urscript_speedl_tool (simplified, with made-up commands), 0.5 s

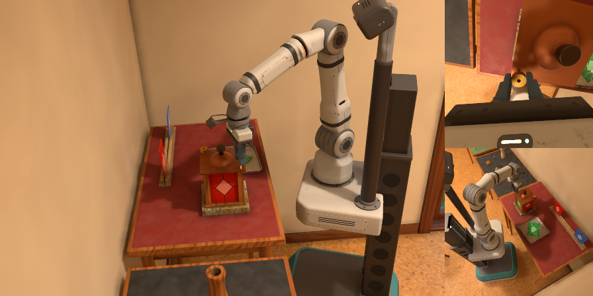R 6 790 1265, -1 100 0, -32 0 95, 26. Base. Camera 997, -3 51 86, 100 6 0

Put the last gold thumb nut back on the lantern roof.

speedl(in_tool([0.001, -0.002, 0.011, 0.00, 0.00, 0.00]), a=5)
rq_move(208)
set_base([0.000, 0.000, 0.000])
